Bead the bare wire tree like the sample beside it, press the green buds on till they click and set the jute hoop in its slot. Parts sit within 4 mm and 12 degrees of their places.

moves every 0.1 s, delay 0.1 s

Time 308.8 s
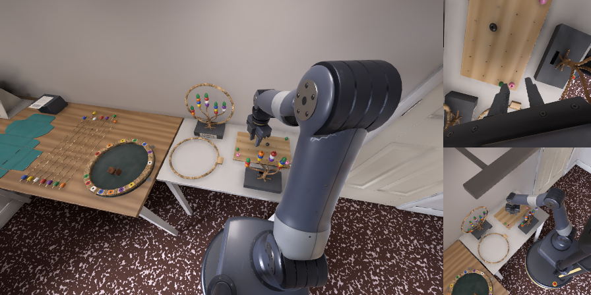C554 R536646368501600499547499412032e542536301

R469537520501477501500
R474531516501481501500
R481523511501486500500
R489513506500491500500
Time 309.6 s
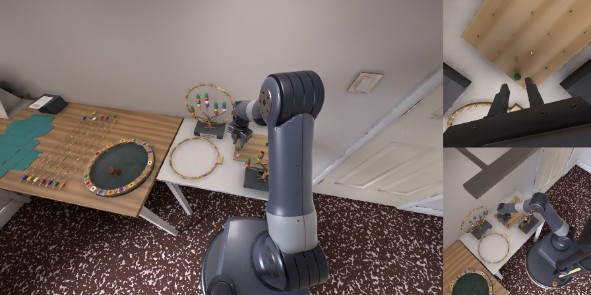C554 R522664378500600499576499435032e533549318

hold
R501500499
R501506498
R501513498
R501517498
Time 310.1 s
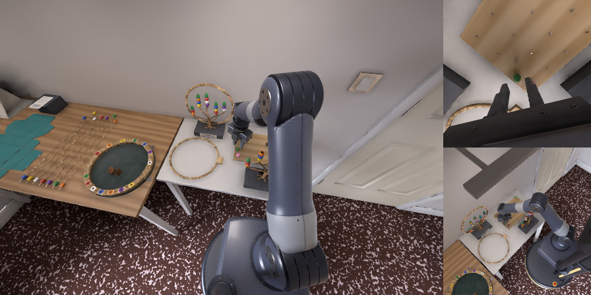C554 R522666378500600500576500435032e533549318

R501517499
R501515499
R501513499
R501507499
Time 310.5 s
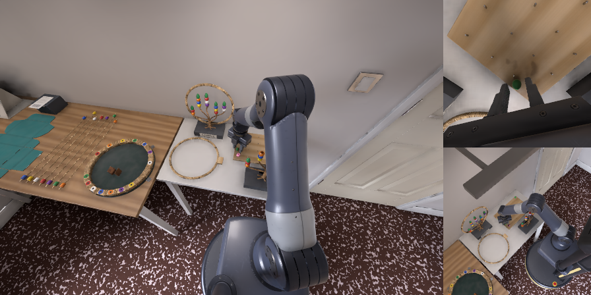C554 R522673378500600499576499435032e532553322

hold
R500499499
R500499499501500500477
hold
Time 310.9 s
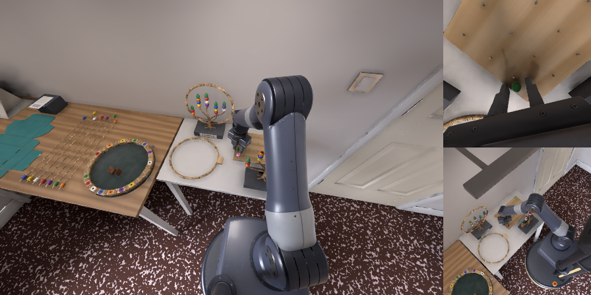C554 R522674378500600500576500435032e532554323

hold
hold
hold
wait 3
R501489499
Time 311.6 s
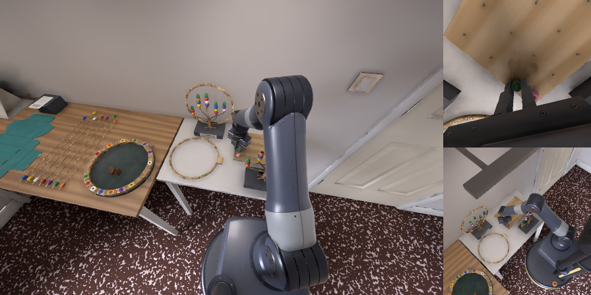C554 R522674378500600500576500435017e532554323

R501477498500502500500
R505465491500508500500
R509458483500516500500
R513455477500522500500
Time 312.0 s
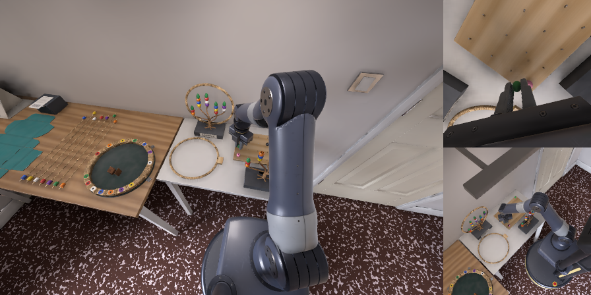C554 R523663375500600500570500429017e533548317

R514454475499526500500
R515453474499528500500
R515454474500527500500
R515454473500527500500
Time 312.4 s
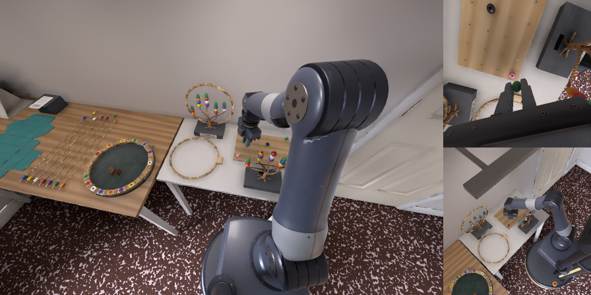C554 R529643365500600500537500407017e538536300

R515454473499528500500
R514455472499528500500
R513457470499528500500
R511462466499528500500
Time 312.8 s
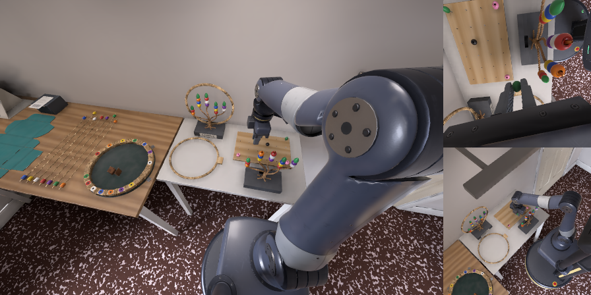C554 R535623352500600500495500400017e542528280

R507470465500527500500
R503481469500521499500
R500491477499514500500
R499497488499507500500
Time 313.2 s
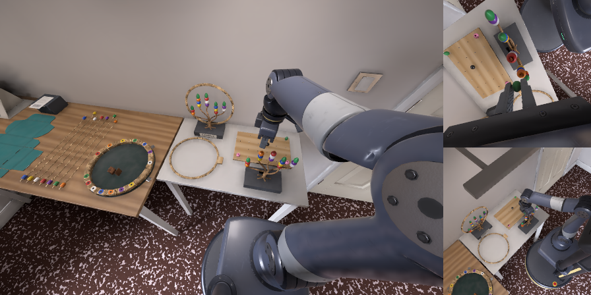C554 R538613338500600501460501408017e544525262

hold
hold
hold
hold
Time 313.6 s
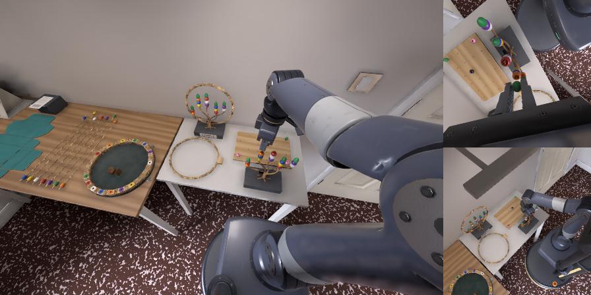C554 R537612337500600500457500410017e544525259

R501506500
R500513500
R500515500
R501514499
R501511500
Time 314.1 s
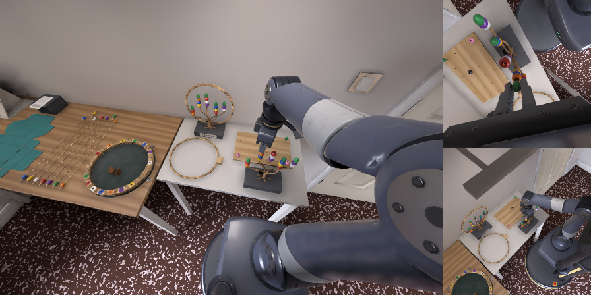C554 R537617337500600500457500410017e544525261

R500509500
R500509499
R500509500
R500510500
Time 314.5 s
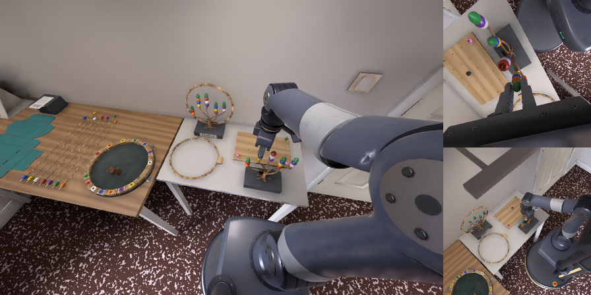C554 R537620337500600500457500410017e544525262

hold
hold
hold
R501504500
R501501500
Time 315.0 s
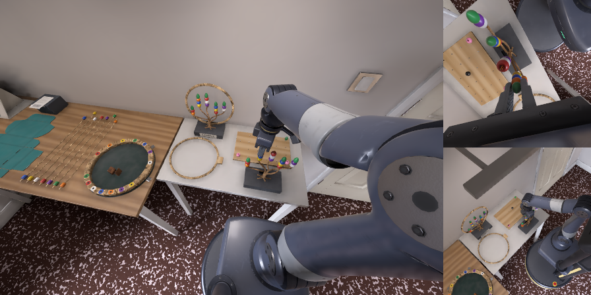C554 R537621337500600500457500410016e544525263

R501499500
R501498500
R501497500
hold
hold
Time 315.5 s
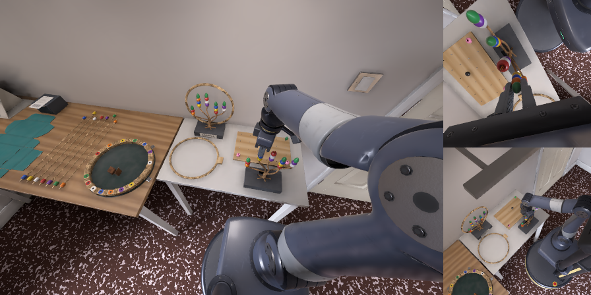C554 R537621337500600500457500410016e544525262

R500497500500501500516
hold
hold
R501500499
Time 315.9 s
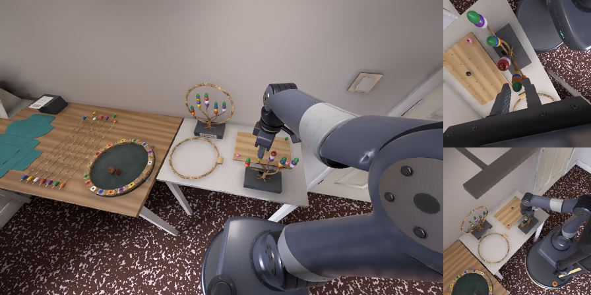C554 R537620337500600500456500410031e544525262

hold
hold
R500494499
R500483500
R503477506500503500500
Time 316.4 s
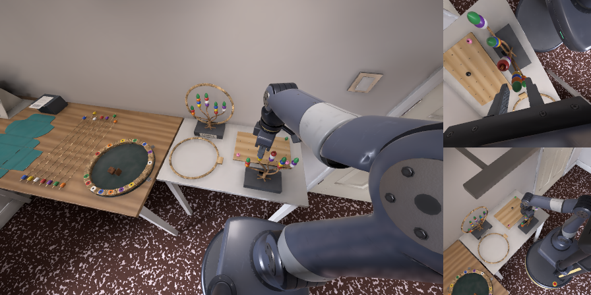C554 R537619337500600500456500410032e544525262

R507478518500509500500
R514492530500516500500
R523511537500523500500
R529525538500526500500
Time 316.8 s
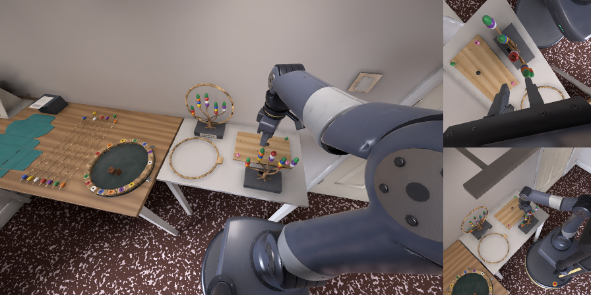C554 R540612344500600500445500417032e544525266

R532531536500527500500
R534533533500526500500
R534534531501525500500
R534535530501526499500
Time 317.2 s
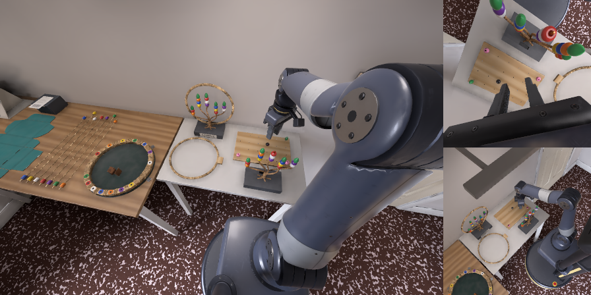C554 R554624360500600499417499445032e547530286

R534534530500526499500
R534534531500525499500
R534534531501525500500
R534534530501526500500
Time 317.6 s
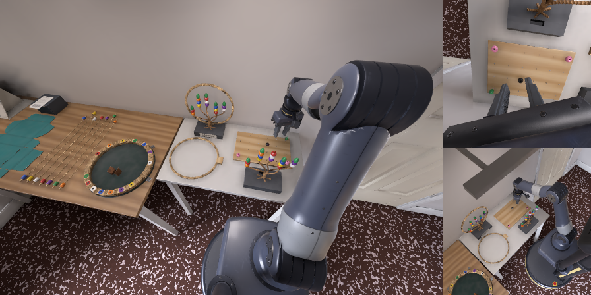C554 R568639374500600499402500481032e554538304

R534534530501526499500
R533534530501525499500
R532533529501524499500
R528528525500521500500
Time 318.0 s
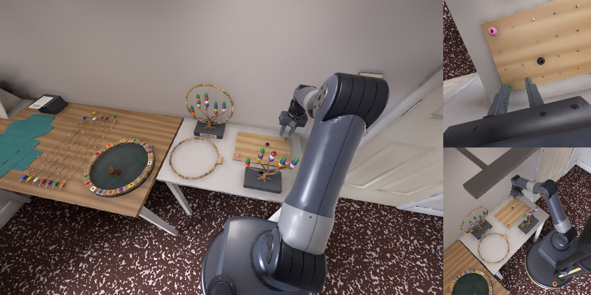C554 R583654388500600499402500519032e562552320

R520520518500515500500
R512512510501509499500
R504504504501504499500
hold
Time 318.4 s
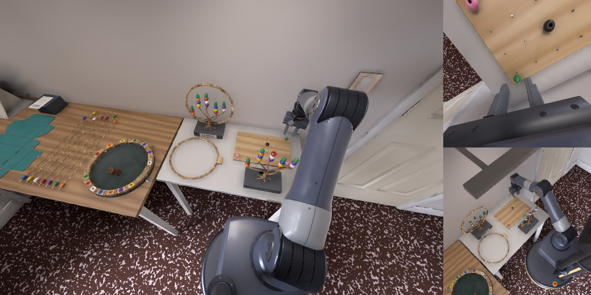C554 R592664396500600499409500542032e568564328

R500499499
hold
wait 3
R499499499
hold
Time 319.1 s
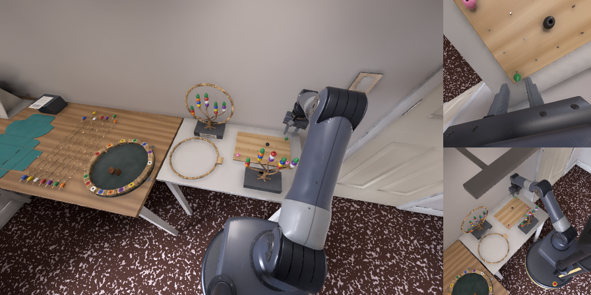C554 R592664397500600500410500543032e568564328

hold
hold
R501506500
R501513500
R501517500
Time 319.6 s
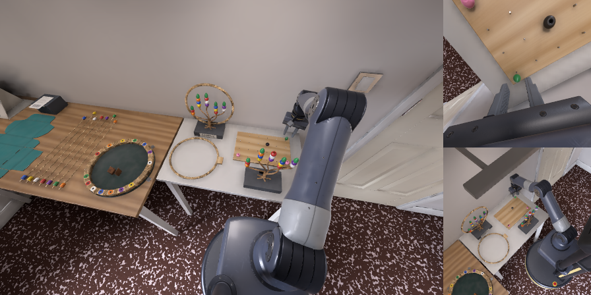C554 R592666397500600500410500543032e568565328

R500517499
R500515499
R500513499
R500507499
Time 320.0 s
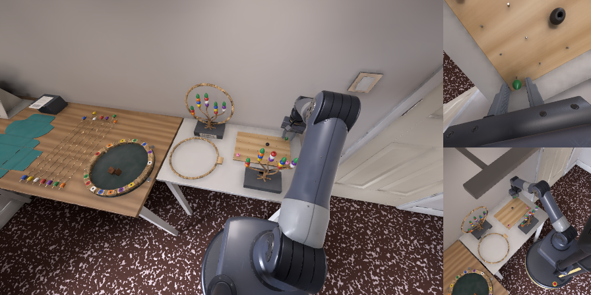C554 R592673397500600500410500543032e569569331

hold
hold
R500499499500500500477
hold
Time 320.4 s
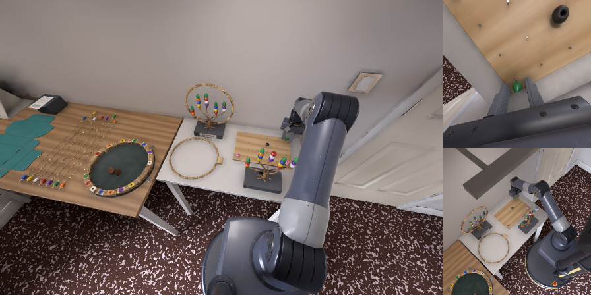C554 R592674397500600500410500543032e569570331

hold
hold
hold
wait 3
R500488499
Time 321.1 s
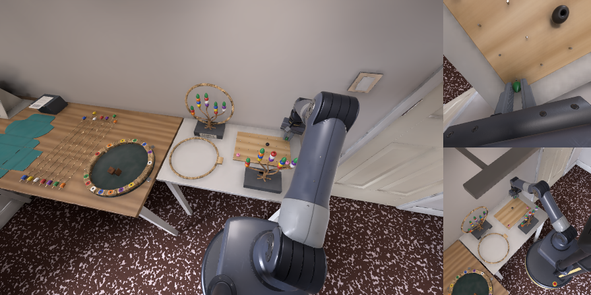C554 R592674397500600500410500543016e569570331

R499477498500498500500
R493468489500492500500
R485463479500485501500
R480460472500479501500
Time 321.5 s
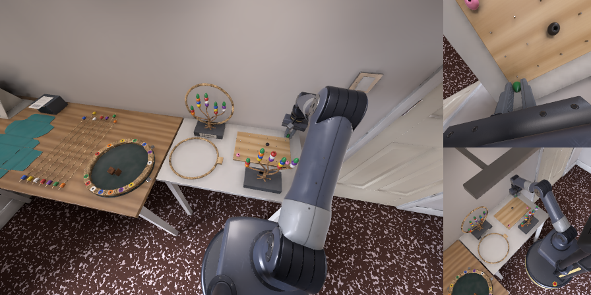C554 R590664394500600500407500536016e568564328

R478461468500476500500
R478463467500475500500
R477463467499475500500
R477462467499475500500
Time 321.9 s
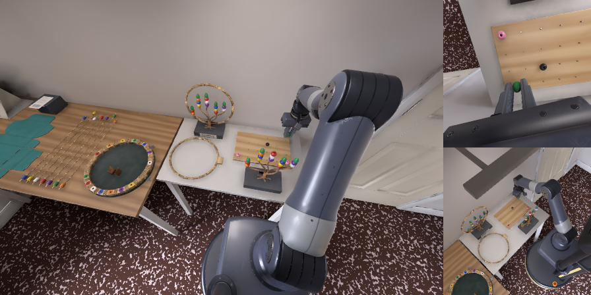C554 R581647380500600501400500500016e561547314

R477462467500475501500
R477462467500475501500
R477463467499475500500
R476465466499475500500
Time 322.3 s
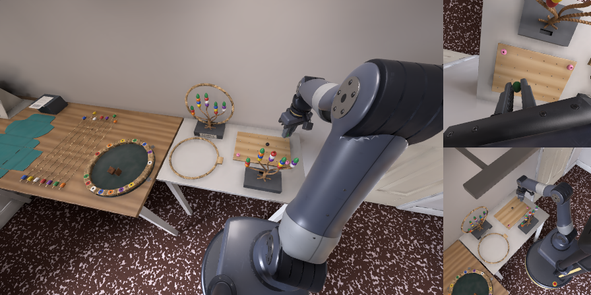C554 R570631366500600501407500462016e554534296

R475467464500474500500
R474469462500474500500
R473472462499475501500
R473475462499475501500
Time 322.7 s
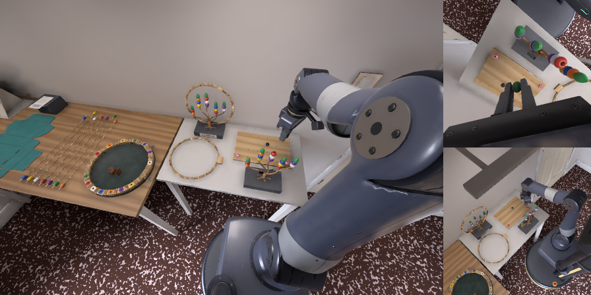C554 R559617350501600501429501430016e547527276

R474479464500477500500
R480485471500482500500
R486491480499488501500
R493496491499494501500
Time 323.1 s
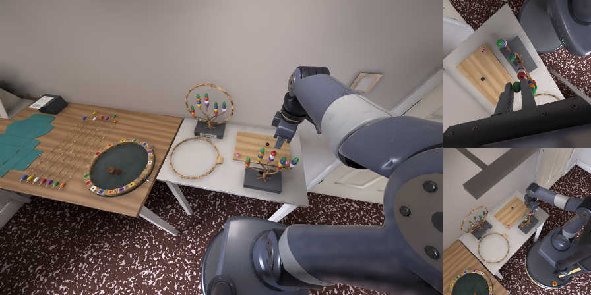C554 R549609336500600501454501411016e544525258

hold
R501500500
hold
hold
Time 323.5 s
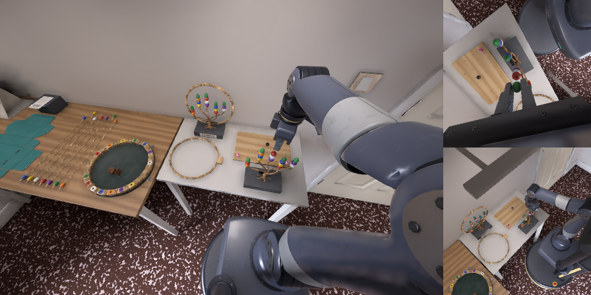C554 R548609334500600500457500410016e544525255

hold
hold
R501500500
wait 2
R500507500
R500514500
R500515500
R500513500
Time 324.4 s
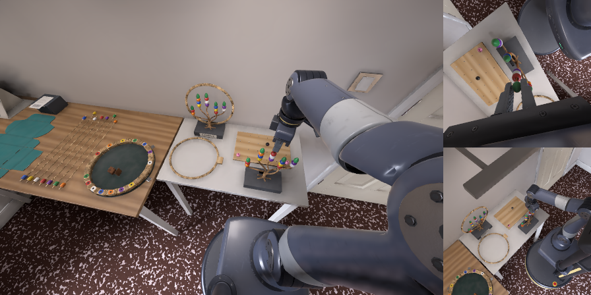C554 R548612335500600500457500410016e544525257

R500511500
R500509500
R500509500
R500508500
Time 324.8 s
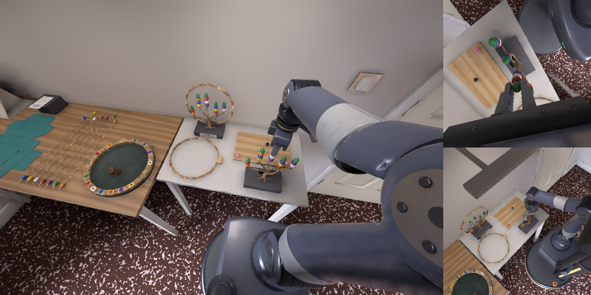C554 R548617335500600500457500410016e544525259

R500507500
hold
hold
R500504500
R500502500
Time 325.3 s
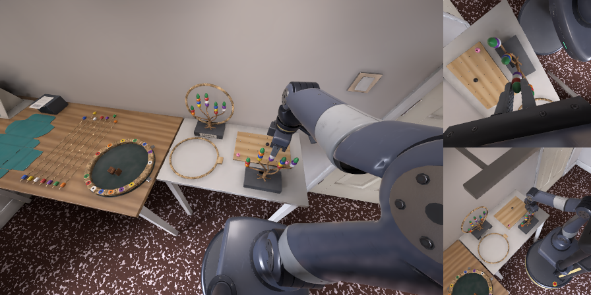C554 R548618335500600500457500410016e544525259

R500500500
R500498500
hold
hold
R500498500500500500516
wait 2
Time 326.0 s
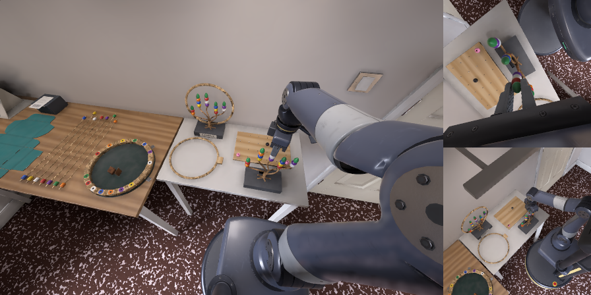C554 R548618335500600500457500410019e544525259

hold
R501494500
R501485500
R496478501500500499500
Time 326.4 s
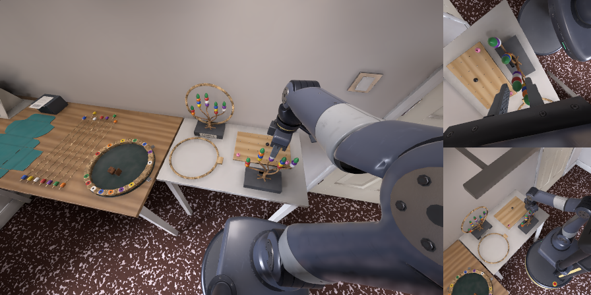C554 R548617335500600500457500410032e544525259

R487474503499499497500
R475482506498498494500
R463499508497497492500
R455513508497497491500
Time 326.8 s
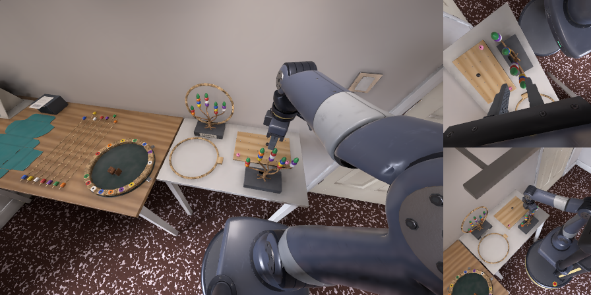C554 R542607336505600499458501409032e544525258

R454519506497497491500
R456523503496498492500
R458526502496498493500
R458529500496497493500
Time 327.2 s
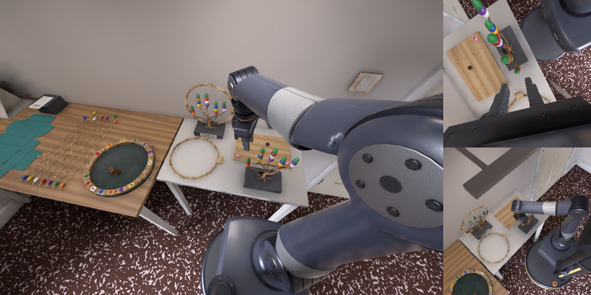C554 R523614339519598494462501408032e539526270

R459529499497497493500
R460529498497498494500
R459529498497498494500
R460530498498498494500
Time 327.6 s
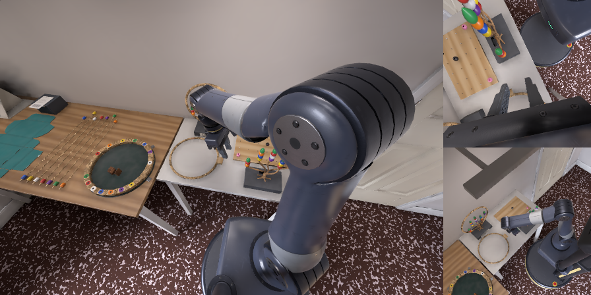C554 R504627339530595489466500406032e526531285

R460530498498498495500
R461529499498498495500
R461530499498498495500
R461530498498498495500
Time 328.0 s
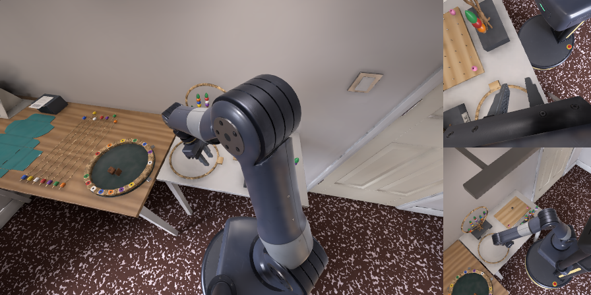C554 R486640339540591487469500405032e509541295

R460530499498498496500
R461530499498498496500
R464528499499499496500
R469524499499499497500
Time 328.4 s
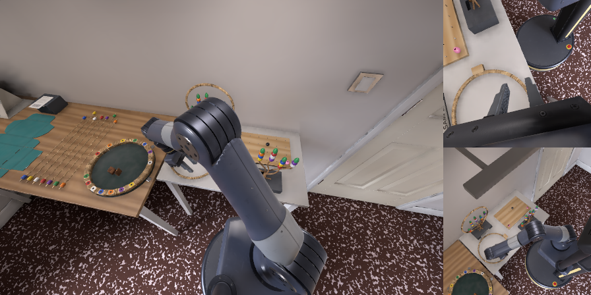C554 R468654338547587486472499404032e493556302

R478518499500499498500
R487510499500499499500
hold
R500500499
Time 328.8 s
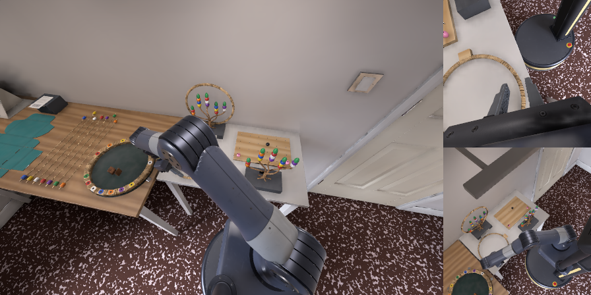C554 R457662338551585486473500404032e483567304

hold
hold
R502509500498500494500
R502519499497500487500
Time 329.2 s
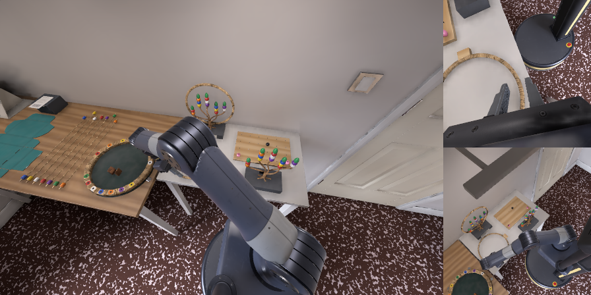C554 R457662338551585486473500404032e483567304

R502525499496500485500
R502525499496500487500
R502522499498500493500
R501517499
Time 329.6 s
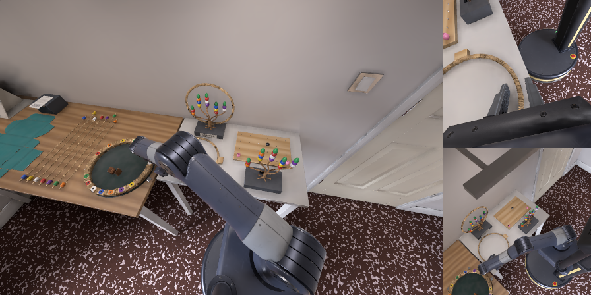C554 R457672338566572481473500404032e475584307

R501508500500500500500
R501503500
R501502500500499500468
hold
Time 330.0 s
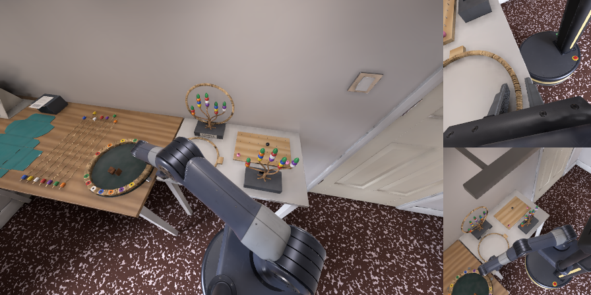C554 R457676338568570481473500404032e474589308

R501502499500500501500
hold
hold
hold
